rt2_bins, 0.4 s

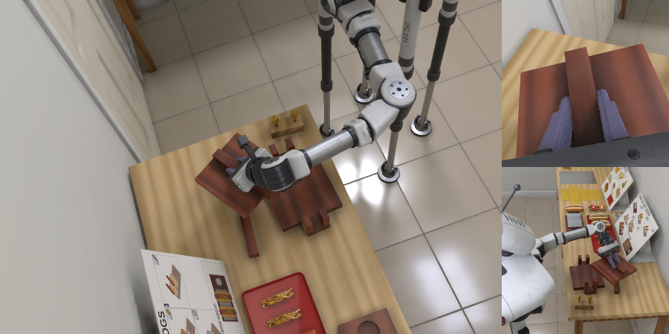R 789 47 157, 0 -73 -68, -100 0 0, 28. Base. Camera 1162 656 1456, -27 -39 -88, -63 76 -14

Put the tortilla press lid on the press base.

0 123 153 129 129 127 56 255 128 128 128
